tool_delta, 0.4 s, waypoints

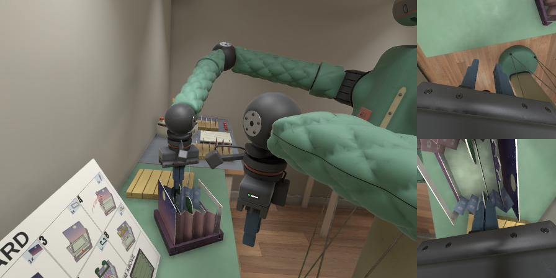R -62 384 647, 1 100 0, -90 1 -43, 1. L 105 295 351, 0 100 0, 40 0 92, 30. Camera 519, 3 33 94, 100 -8 0

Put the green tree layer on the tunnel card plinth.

R501499518500500500499 L500500500
